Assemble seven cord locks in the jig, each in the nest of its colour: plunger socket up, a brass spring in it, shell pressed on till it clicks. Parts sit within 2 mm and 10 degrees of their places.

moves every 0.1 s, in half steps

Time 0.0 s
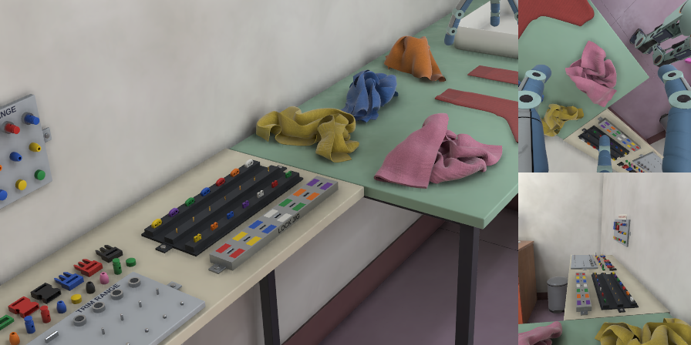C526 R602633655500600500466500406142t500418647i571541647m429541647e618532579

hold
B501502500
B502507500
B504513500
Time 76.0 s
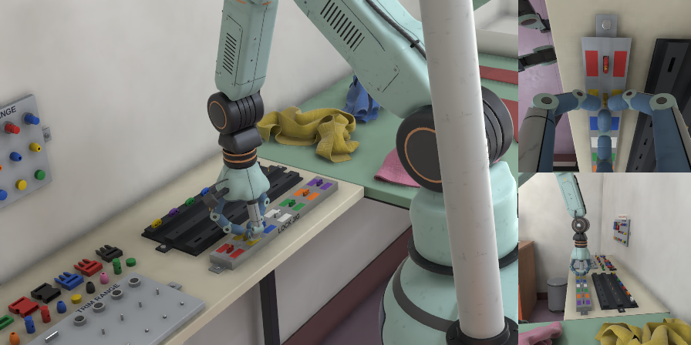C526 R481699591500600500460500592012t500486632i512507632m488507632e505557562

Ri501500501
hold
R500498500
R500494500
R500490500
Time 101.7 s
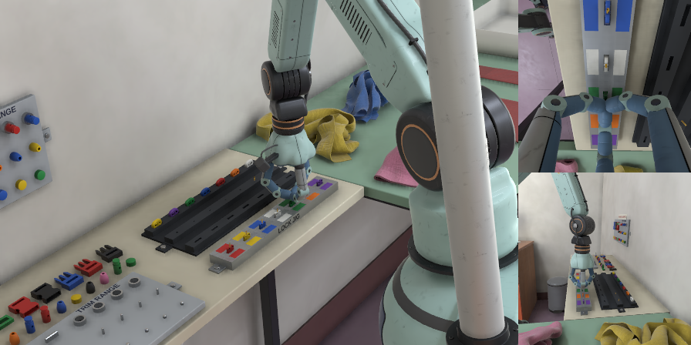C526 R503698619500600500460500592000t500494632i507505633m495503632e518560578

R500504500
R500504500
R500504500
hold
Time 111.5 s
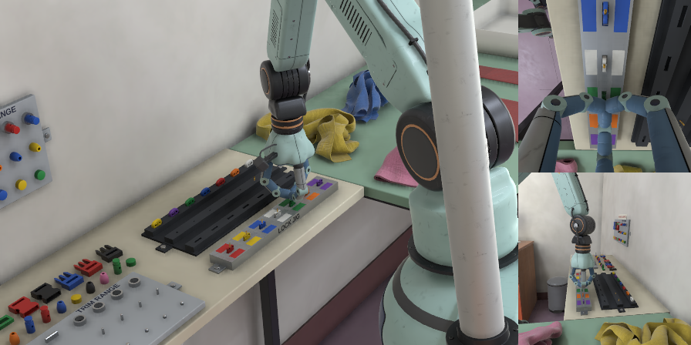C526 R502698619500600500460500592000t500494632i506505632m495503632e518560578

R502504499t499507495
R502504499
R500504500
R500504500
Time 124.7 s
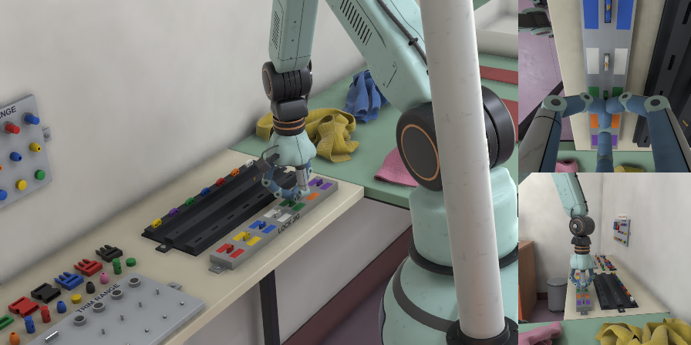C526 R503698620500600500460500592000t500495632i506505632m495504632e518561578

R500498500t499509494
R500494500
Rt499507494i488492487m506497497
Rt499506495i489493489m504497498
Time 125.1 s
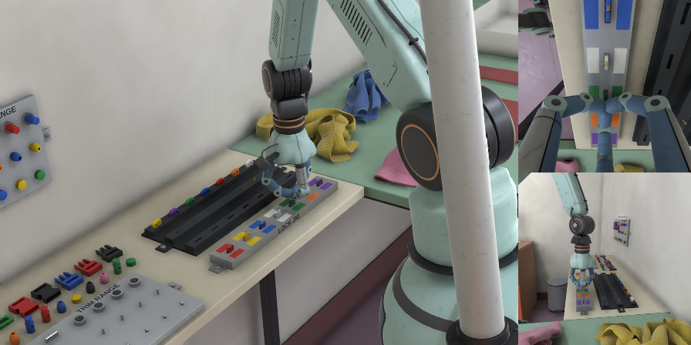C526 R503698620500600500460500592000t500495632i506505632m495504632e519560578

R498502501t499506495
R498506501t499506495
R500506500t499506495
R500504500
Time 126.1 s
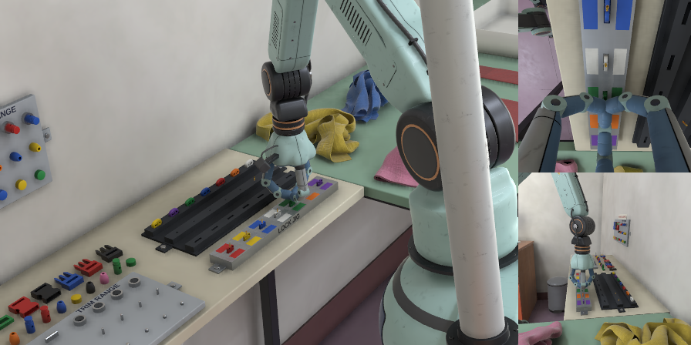C526 R503698620500600500460500592000t500494632i506505632m495503632e518561578

R500496500
R497496499t499508495i488492488m506497498
R496496499t499506496i489493490m504498499
Rt499506495
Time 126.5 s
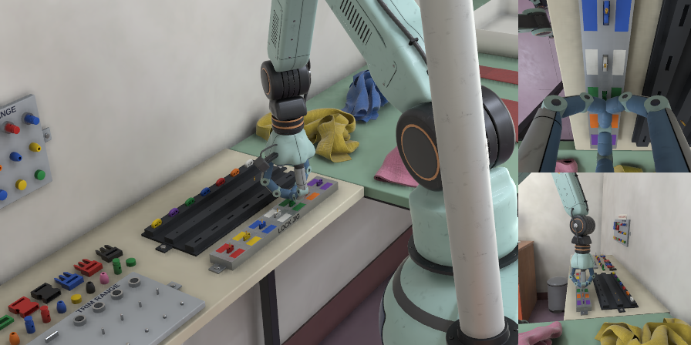C526 R503698620500600500460500592000t500495632i506505632m495504632e518560578

R500502500t499506495
R502504499t499506495m504498498
R502504499
R500504500
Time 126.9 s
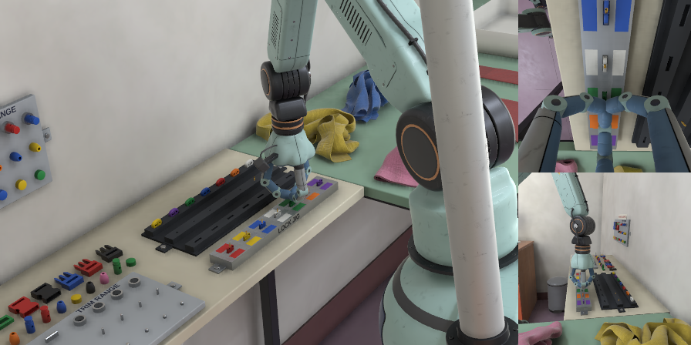C526 R503698619500600500460500592000t500495632i506505632m495504632e518561578

R500504500
Rt499507495i489492489m505497498
Rt499507495i487492488m506497498
Rt499508494i486491486m507496496
Rt499509494m508495496
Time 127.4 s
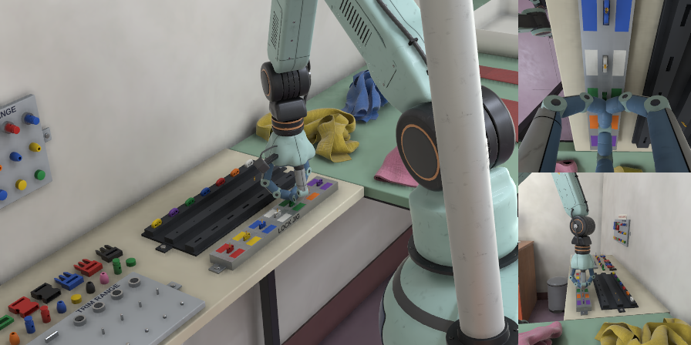C526 R503698619500600500460500592000t500495632i506505632m495504632e518561578

Rt499509494
R500498500t499509494
R500494500
Rt499507494i487492487m506497497
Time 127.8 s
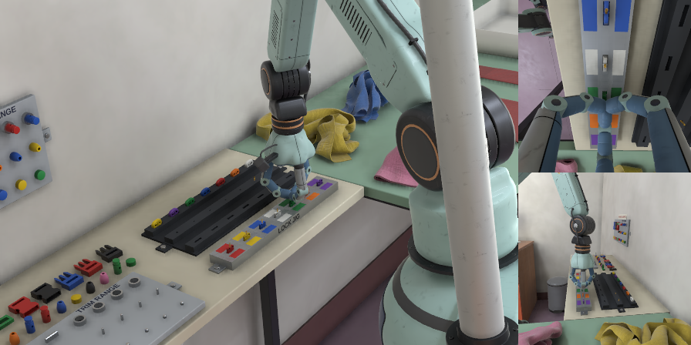C526 R503698619500600500460500592000t500495632i506505632m495504632e518560578

R499498498t499506495i489493489m504498498
R499502498t499506495
R500506500t499506495
R500506500t499506496
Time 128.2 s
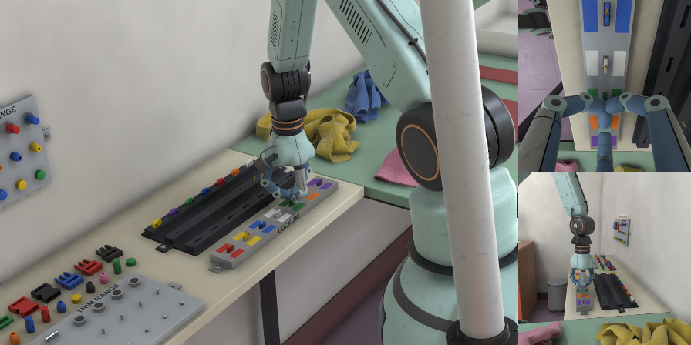C526 R503698619500600500460500592000t500495632i506505632m495504632e518561578

R500504500
R500502500
hold
Rt499506496
Rt499506496
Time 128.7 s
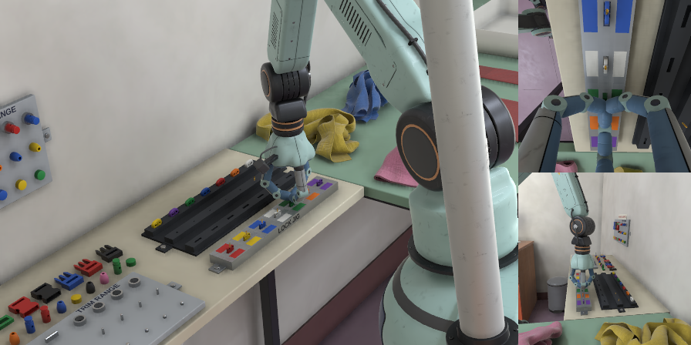C526 R503699619500600500460500592000t500495632i506505632m495504632e518561578

Rt499506496
R500502500t499506496
hold
Rt499506495i489492489m505497498
Rt499507494i487492487m506497497
Rt499508494i486491486m507496496
Rt499509494m508496496
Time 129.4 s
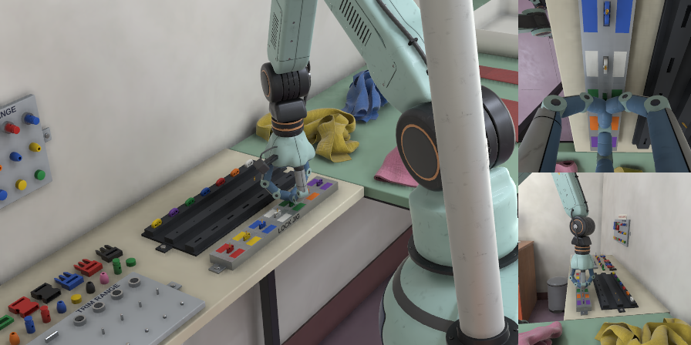C526 R503699619500600500460500592000t500495632i506505632m495504632e518561578

Rt499509494
R500496500t499509494
R500492500
R503494501t499506495i489493489m504498498
R507496502t499506495
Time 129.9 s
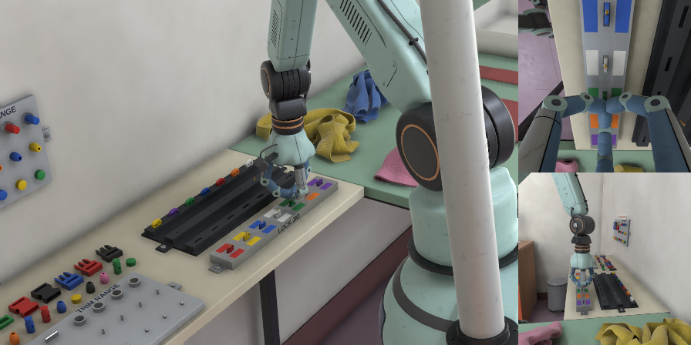C526 R503698619500600500460500592000t500495632i506505632m495504632e518560577

R503500503t499506495
R499502503t499506496
R499504503
R500506500
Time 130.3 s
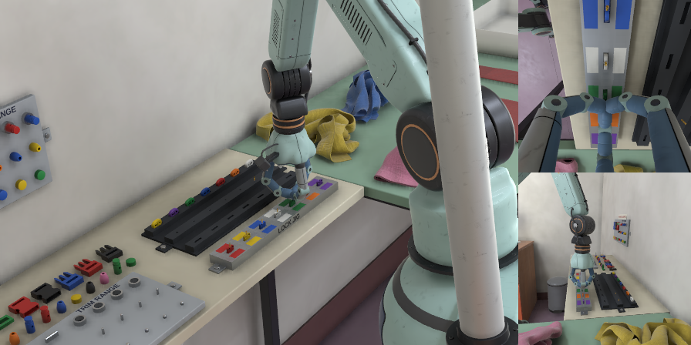C526 R503698620500600500460500592000t500495632i506505632m495504632e518560578

R500506500
R500504500
R500504500t499507495i488492488m506497498
Rt499508494i487491487m507496497
Rt499509494i486491486m508495496
Rt499509494
Rt499509494
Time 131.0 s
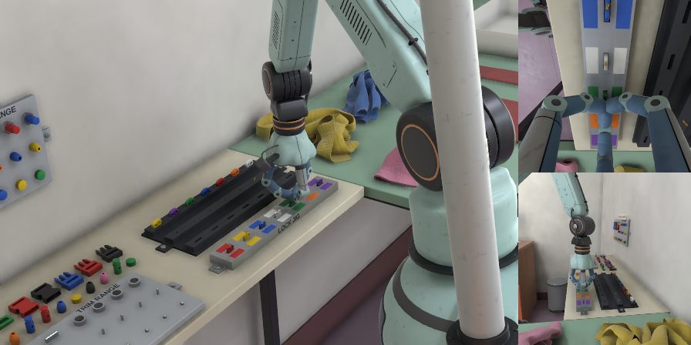C526 R503698620500600500460500592000t500495632i506505632m495504632e518561578

R500498500t499509494
R500494500t499509494
R501494496t499507494i487492487m506497497
R500496492t499506495i489492489m505498498
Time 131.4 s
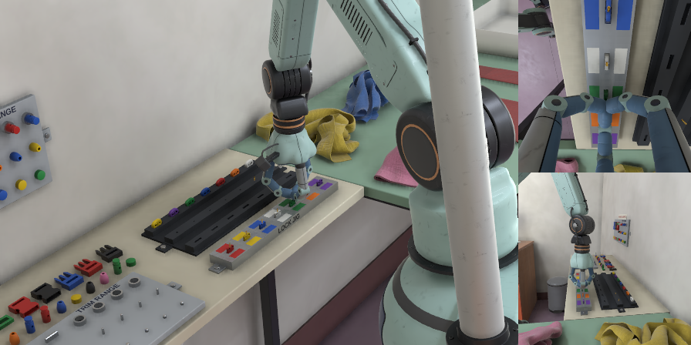C526 R503697619500600500460500592000t500495632i506505632m495504632e519560578

R498500494t499506495
R497502499t499506495
R498504501t499506495
R500506500
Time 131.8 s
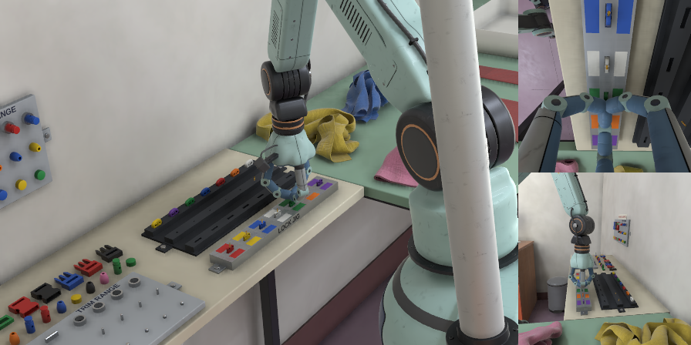C526 R503698619500600500460500592000t500495632i506505632m495504632e518560577

R500506500
R500504500
hold
R500502500
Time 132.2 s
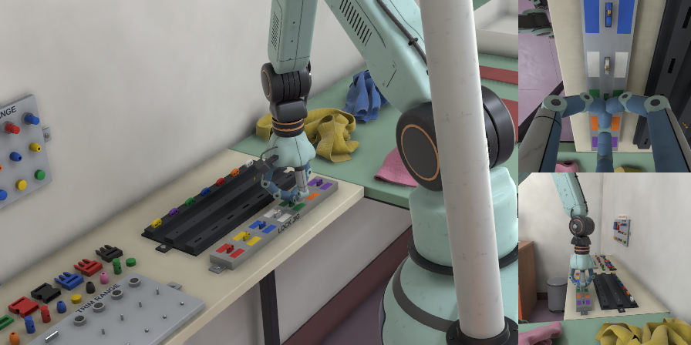C526 R503699619500600500460500592000t500495632i506505632m495504632e518561578

hold
Rt499506495
Rt499508494i487492487m507497497
R500498500t499509494i486491486m508496496
R500496500t499509494
R500492500t499507494i487492487m506497497
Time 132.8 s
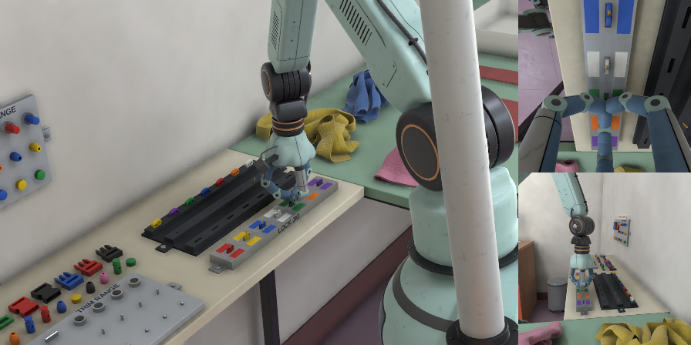C526 R503698619500600500460500592000t500495632i506505632m495504632e518560578

R500492500t499506495i489493489m505498498
Rt499506495
Rt499506496
Rt499506495
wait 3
R500502500
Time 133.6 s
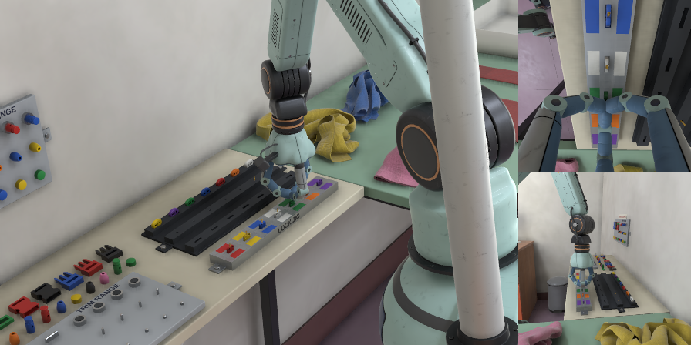C526 R503697619500600500460500592000t500495632i506505632m495504632e518560577

hold
R501504502
R501506502
R500506500
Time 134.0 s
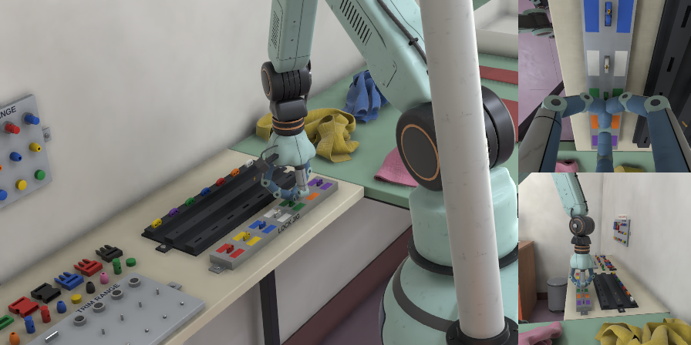C526 R503698619500600500460500592000t500495632i506505632m495504632e518560578

hold
R500504500
hold
hold
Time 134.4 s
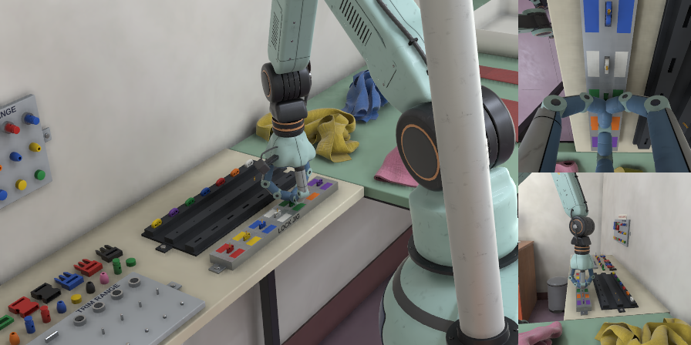C526 R503699619500600500460500592000t500495632i506505632m495504632e518561578

R500498500t499507495i487492488m506497498
R500494500t499508494i486491486m507496496
Rt499507495i487492488m506497498
R498498501t499506496i489493490m505498499
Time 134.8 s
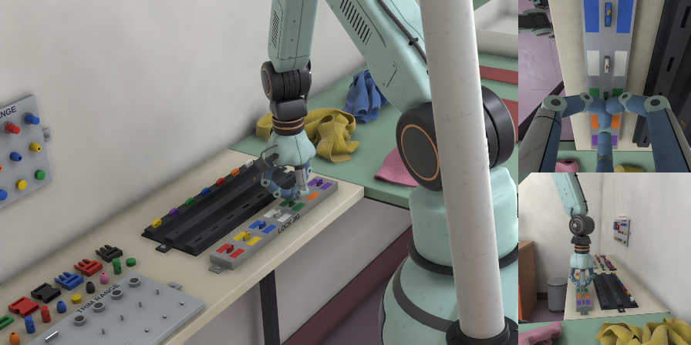C526 R503698619500600500460500592000t500495632i506505632m495503632e518560578

R498502501t499506496
R500504500t499506495m505498498
R500504500t499506495
R500504500
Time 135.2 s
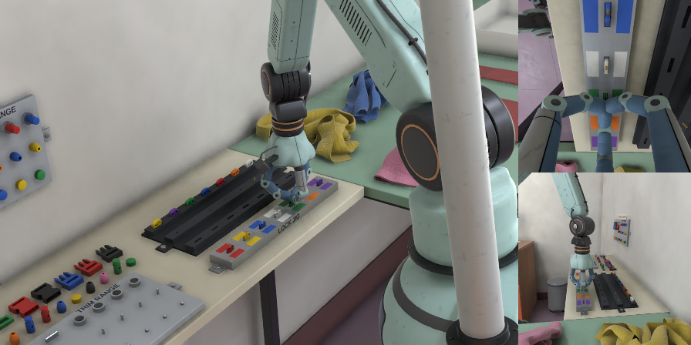C526 R503699619500600500460500592000t500494632i506505632m495503632e518561578

hold
Rt499507495i489492489
Rt499508494i487492487m506497497
Rt499508494i486491486m507496496
Rt499509494m508496496
R500498500t499509494
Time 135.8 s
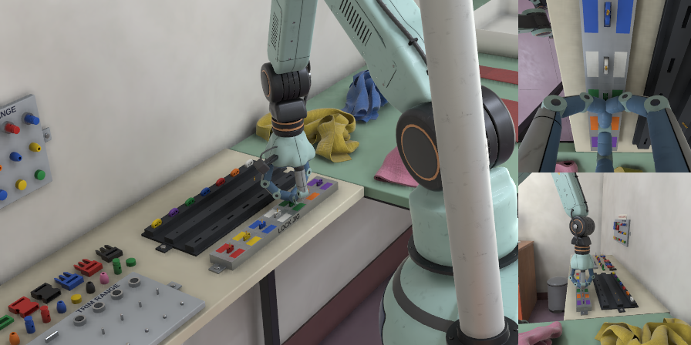C526 R503699619500600500460500592000t500495632i506505632m495503632e518561578

R500494500t499509494
R502494499t499506495i489493489m505498498
R503496497t499506495
R501500497t499506495
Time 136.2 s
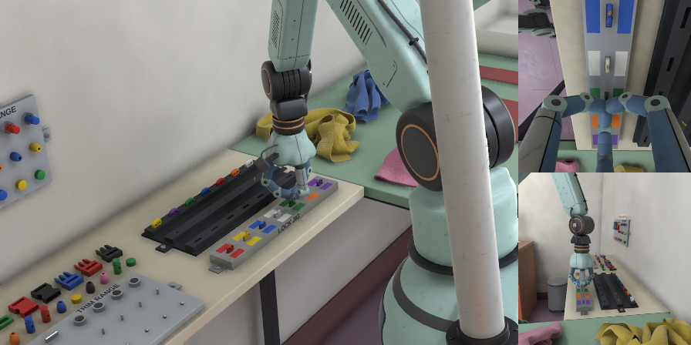C526 R503698619500600500460500592000t500495632i506505632m495504632e518560577

R498502501t499506495
R499504503
R500504500
R500504500
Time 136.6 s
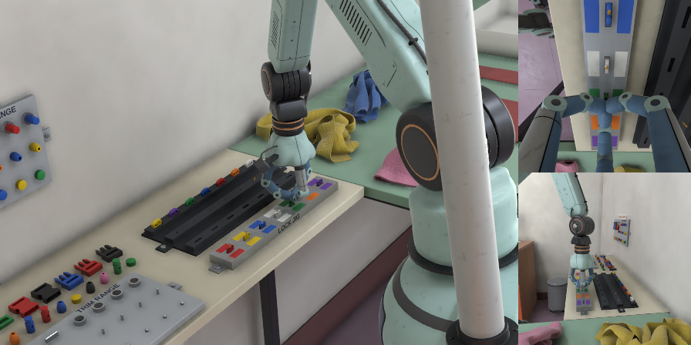C526 R503698619500600500460500592000t500495632i506505632m495504632e518560578

R500504500
hold
hold
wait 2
R500498500
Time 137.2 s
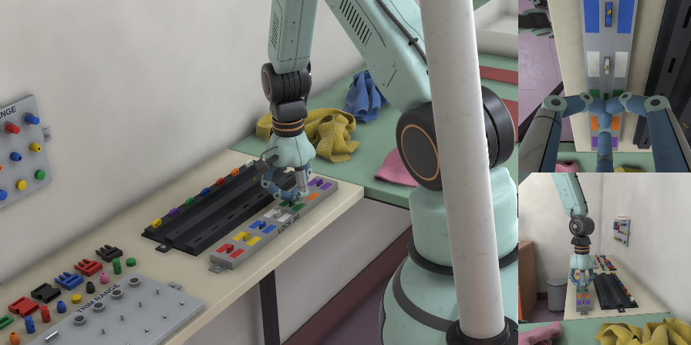C526 R503699619500600500460500592000t500495632i506505632m495504632e518561578

R500494500
hold
hold
R498502501
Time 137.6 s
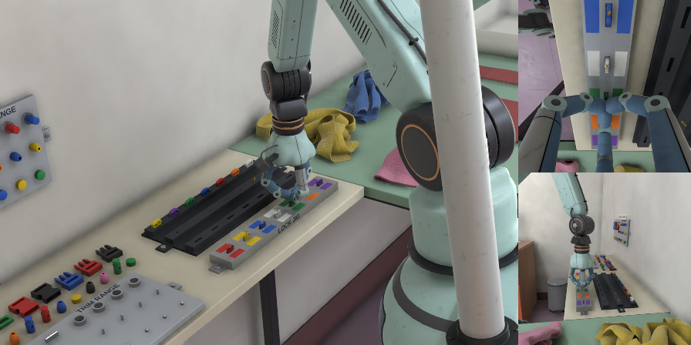C526 R503698619500600500460500592000t500495632i506505632m495504632e518560577

R498504501
R500504500
R500504500
hold
